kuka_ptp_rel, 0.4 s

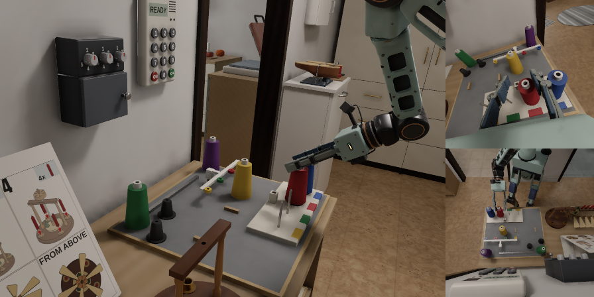R joints -26 53 -50 139 -44 -79 -147, 525 -23 148, 77 30 -56, 36 -93 -1, 55. Torso joints 369. Base. Camera 4 717 499, 69 -63 -35, -65 -76 8

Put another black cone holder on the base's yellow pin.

PTP_REL {A1 -11.44, A2 -0.79, A3 4.59, A4 -1.91, A5 11.46, A6 8.67, A7 2.39}
